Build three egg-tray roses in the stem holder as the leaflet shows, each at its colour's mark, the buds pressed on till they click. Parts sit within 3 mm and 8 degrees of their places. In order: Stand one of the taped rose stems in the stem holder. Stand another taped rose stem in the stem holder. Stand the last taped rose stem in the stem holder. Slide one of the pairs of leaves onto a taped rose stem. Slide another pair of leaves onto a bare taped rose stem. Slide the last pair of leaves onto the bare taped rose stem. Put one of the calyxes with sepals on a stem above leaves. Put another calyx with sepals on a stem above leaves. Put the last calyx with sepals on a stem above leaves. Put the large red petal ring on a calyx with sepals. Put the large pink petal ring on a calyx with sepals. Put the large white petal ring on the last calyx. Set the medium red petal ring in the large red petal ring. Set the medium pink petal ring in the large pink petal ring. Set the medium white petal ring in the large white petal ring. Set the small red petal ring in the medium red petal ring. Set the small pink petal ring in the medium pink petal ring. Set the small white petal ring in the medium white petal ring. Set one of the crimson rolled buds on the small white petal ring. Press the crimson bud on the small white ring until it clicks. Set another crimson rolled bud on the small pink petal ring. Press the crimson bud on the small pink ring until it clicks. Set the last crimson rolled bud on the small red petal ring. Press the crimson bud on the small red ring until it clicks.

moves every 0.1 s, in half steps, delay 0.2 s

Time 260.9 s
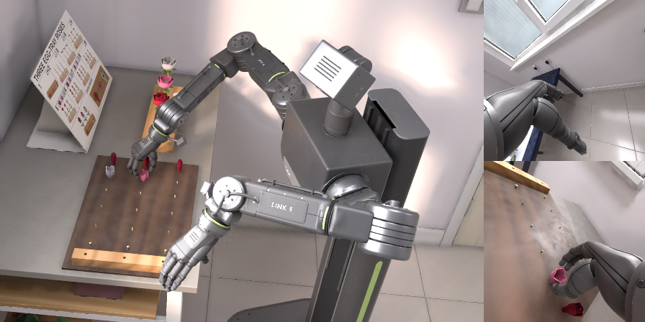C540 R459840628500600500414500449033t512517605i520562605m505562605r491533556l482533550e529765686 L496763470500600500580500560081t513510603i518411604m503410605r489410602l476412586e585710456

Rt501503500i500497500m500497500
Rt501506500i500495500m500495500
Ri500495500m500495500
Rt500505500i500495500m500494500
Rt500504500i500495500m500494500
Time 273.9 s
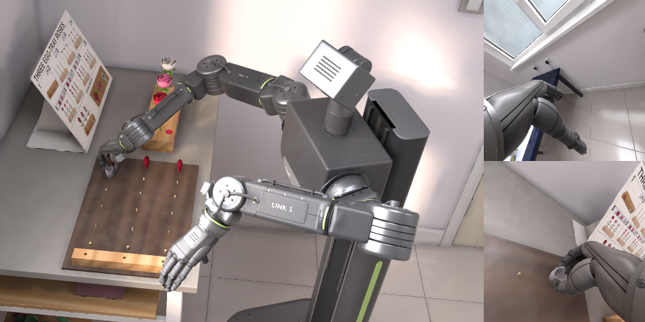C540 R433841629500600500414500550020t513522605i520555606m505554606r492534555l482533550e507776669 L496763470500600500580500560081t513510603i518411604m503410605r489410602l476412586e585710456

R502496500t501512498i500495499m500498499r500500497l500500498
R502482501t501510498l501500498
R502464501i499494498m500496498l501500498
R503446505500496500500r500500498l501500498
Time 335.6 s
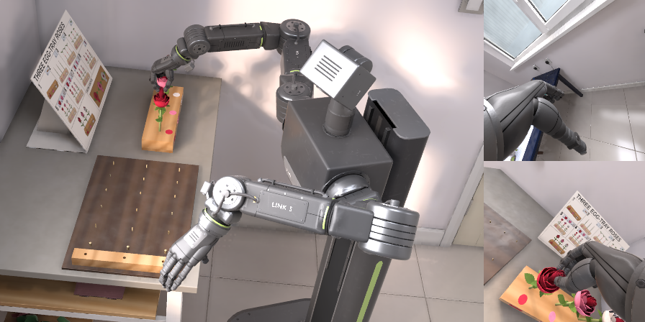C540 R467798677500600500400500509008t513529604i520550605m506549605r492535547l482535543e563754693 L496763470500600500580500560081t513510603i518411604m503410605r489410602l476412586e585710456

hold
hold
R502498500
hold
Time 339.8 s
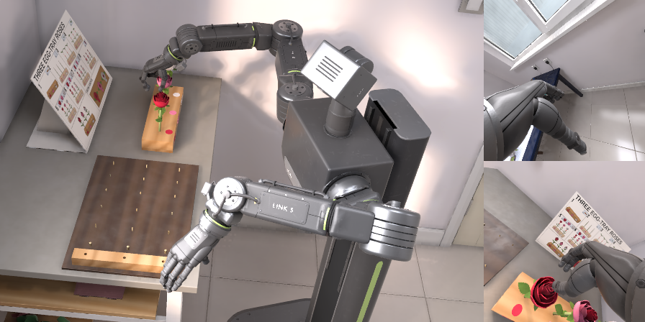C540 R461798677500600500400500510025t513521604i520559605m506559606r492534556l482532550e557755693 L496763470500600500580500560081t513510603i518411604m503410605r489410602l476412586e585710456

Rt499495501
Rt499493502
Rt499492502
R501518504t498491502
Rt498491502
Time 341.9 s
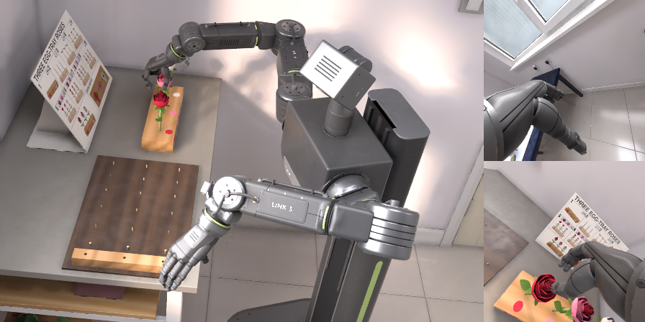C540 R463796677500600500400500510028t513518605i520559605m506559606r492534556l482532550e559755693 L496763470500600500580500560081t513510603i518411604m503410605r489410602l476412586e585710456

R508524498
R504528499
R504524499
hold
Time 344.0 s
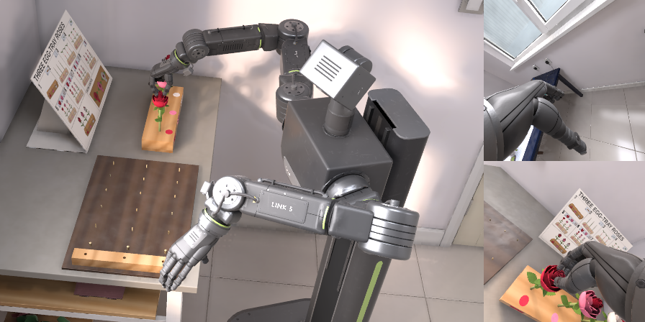C540 R466801677500600500400500509009t513528604i520551605m505549606r492534554l483532549e562754693 L496763470500600500580500560081t513510603i518411604m503410605r489410602l476412586e585710456

Rr500500498
Rr500500498l500501498
Rr500501498
R502496500
R502494500
R502490500
hold
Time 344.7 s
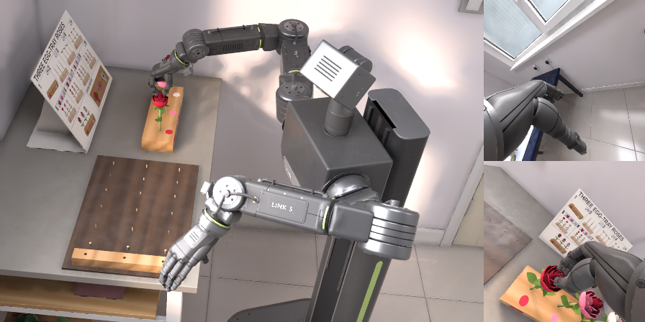C540 R466801677500600500400500509009t513528605i519550606m505549606r492534550l482534545e562754693 L496763470500600500580500560081t513510603i518411604m503410605r489410602l476412586e585710456

R502492500
hold
hold
hold
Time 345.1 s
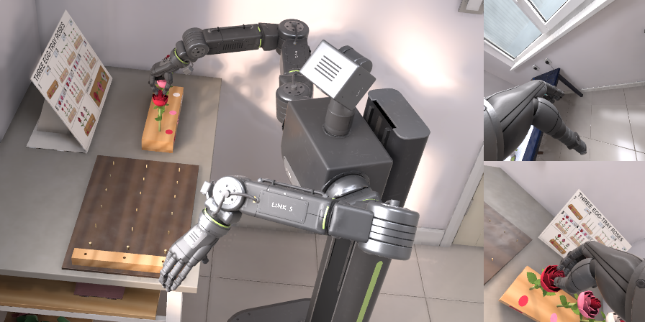C540 R466800677500600500400500509009t513528605i519550606m505549606r492534549l482534545e562754693 L496763470500600500580500560081t513510603i518411604m503410605r489410602l476412586e585710456

hold
R502500500500498500500
R502502500500494500500
R502502501500492500500
R504502501500492500500
R504502501
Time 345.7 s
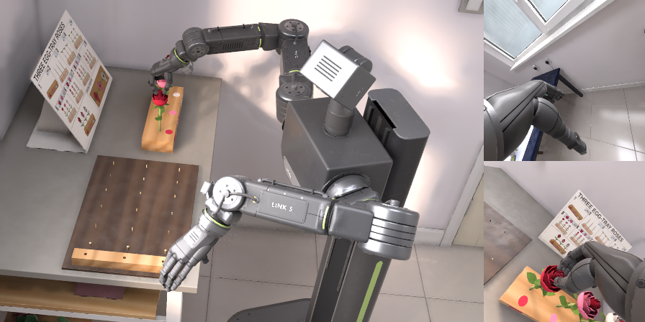C540 R466800677500600500400500508009t513528605i519550606m505549606r492534549l482534545e562754693 L496763470500600500580500560081t513510603i518411604m503410605r489410602l476412586e585710456

R504504499
hold
hold
hold
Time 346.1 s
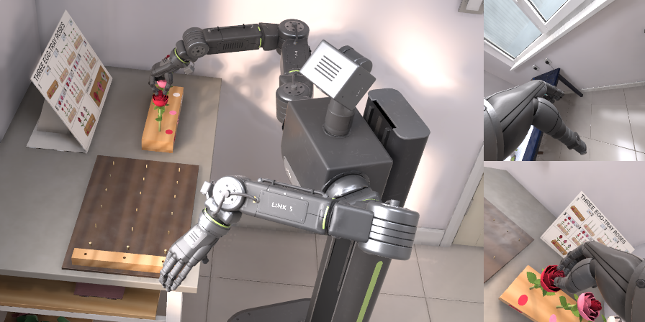C540 R466801677500600500400500505009t513528605i519550606m505549606r492534549l482534545e563754693 L496763470500600500580500560081t513510603i518411604m503410605r489410602l476412586e585710456

hold
Rt500504499i500498499m500498499
Rt501500500i500499500m500499500
Rt500499500i500501500m500501500
Rt500499500i500502500m500502500
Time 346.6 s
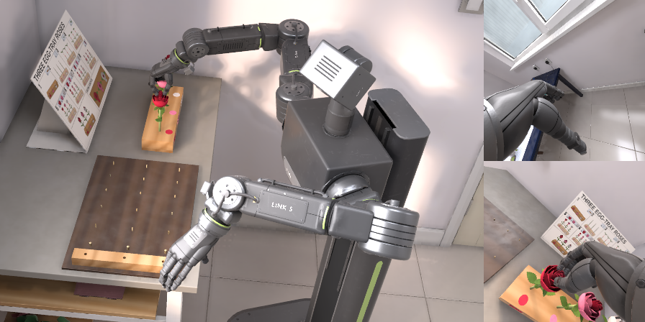C540 R466801677500600500400500505009t513528605i520550605m505549606r492534549l482534545e563754693 L496763470500600500580500560081t513510603i518411604m503410605r489410602l476412586e585710456

Rt500498500i500503500m500503500
Rt500497500i500503500m500503500
Rt500493500i500507500m500509500r500500502l500500501
Rt500495500r500500503l500499503
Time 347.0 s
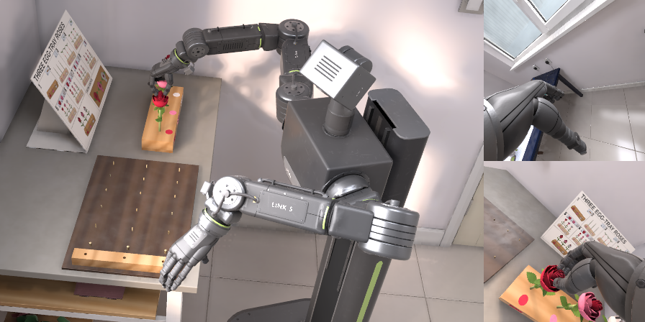C540 R466801677500600500400500505014t513526605i520552606m505551606r492534549l482534545e563754693 L496763470500600500580500560081t513510603i518411604m503410605r489410602l476412586e585710456

Rr500500503
Rm500501500r500500503l500500503
hold
Rr500500502
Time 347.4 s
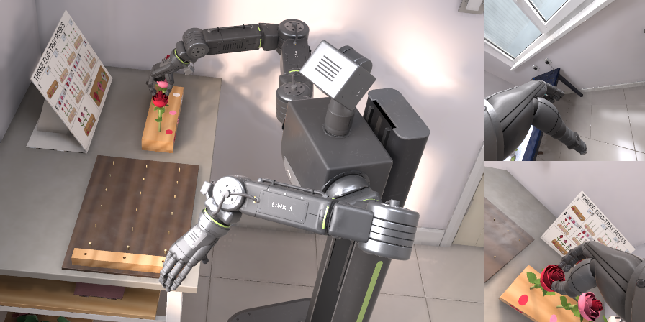C540 R466801677500600500400500505027t513520605i520559606m505559606r492534552l482533547e563754693 L496763470500600500580500560081t513510603i518411604m503410605r489410602l476412586e585710456

R502492500l500500501
R502478500
R502464500r500500501
R502456500e498504500
R502460500e498506500
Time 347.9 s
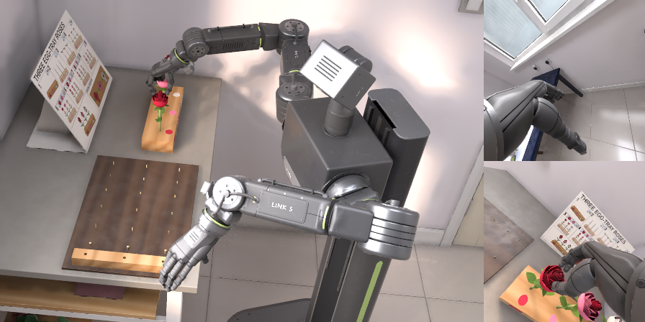C540 R466800677500600500400500505027t513520605i520559606m505559606r492534555l482533549e563754693 L496763470500600500580500560081t513510603i518411604m503410605r489410602l476412586e585710456

hold
hold
hold
hold
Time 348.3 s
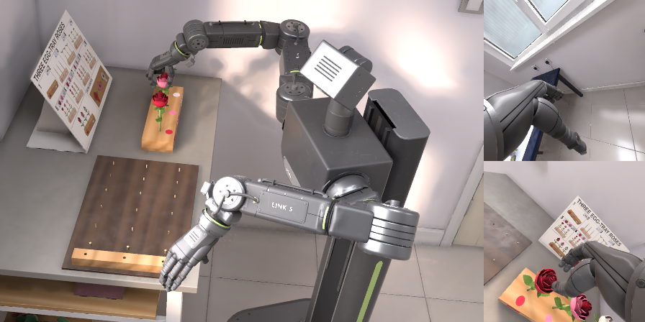C540 R466794677500600500400500505027t513520605i520559606m505559606r492534555l482533550e562755693 L496763470500600500580500560081t513510603i518411604m503410605r489410602l476412586e585710456

R513490519500498500500
R525480543500496500500
R539468573500492500500
R550462593500490500500
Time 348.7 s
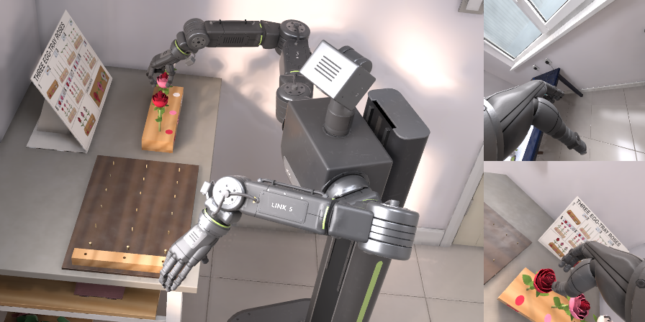C540 R467793679500600500400500504027t513520605i520559606m505559606r492534555l482533550e563755693 L496763470500600500580500560081t513510603i518411604m503410605r489410602l476412586e585710456

R555456604500488500500
R557454609500488502500e540514496
R558454609500488500500
R558456609500490500500e518502498
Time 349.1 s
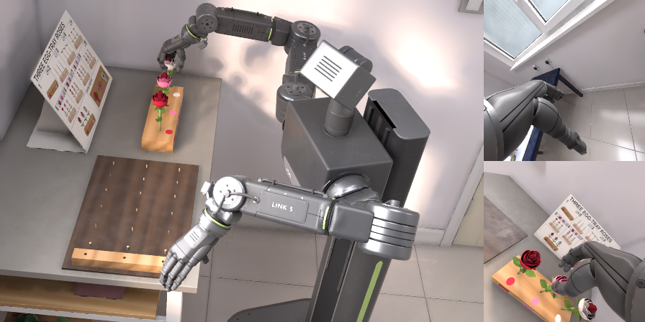C540 R474787694500600500400500499027t513520605i520559606m505559606r492534555l482533550e570755692 L496763470500600500580500560081t513510603i518411604m503410605r489410602l476412586e585710456

R558458607500490500500e514476497
R557458603500490500500e507456496
R549462589502490500500e501450496
R538468569502492500500e499456494
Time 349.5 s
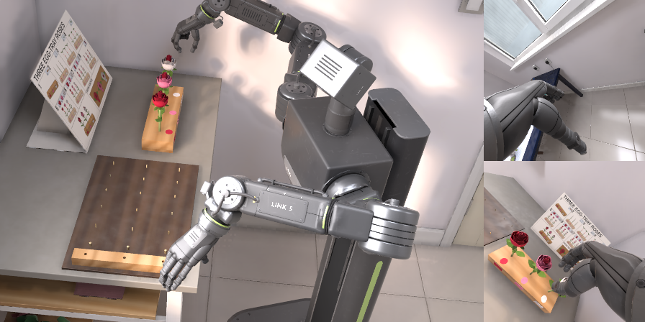C540 R484780712500600499400500492027t513520605i520559606m505559606r492534555l482533550e574755692 L496763471500600500580500560081t513510603i518411604m503410605r489410602l476412586e585710456

R523480542e495472497
R513490519e498486499
Re498496500
hold
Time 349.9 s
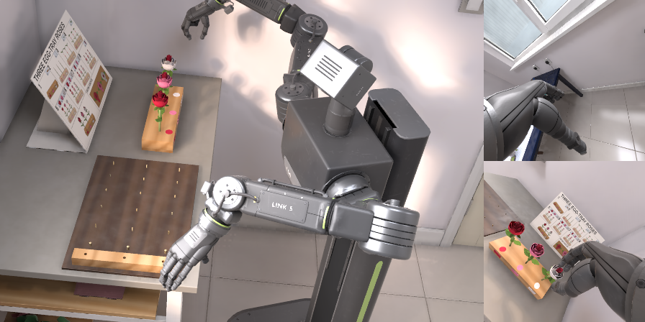C540 R489776723500600499401500488027t513520605i520559606m505559606r492534555l482533550e574748691 L496763471500600500580500560081t513510603i518411604m503410605r489410602l476412586e585710456

R502498500
hold
hold
hold
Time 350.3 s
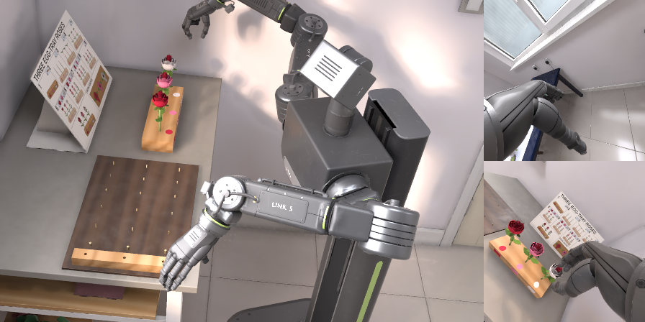C540 R490775723500600500401500488027t513520605i520559606m505559606r492534555l482533550e574748691 L496763471500600500580500560081t513510603i518411604m503410605r489410602l476412586e585710456

hold
hold
hold
hold
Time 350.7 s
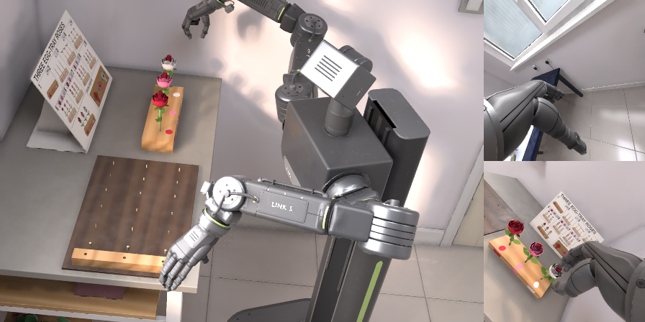C540 R490775723500600500401500488027t513520605i520559606m505559606r492534555l482533550e574748691 L496763471500600500580500560081t513510603i518411604m503410605r489410602l476412586e585710456

done
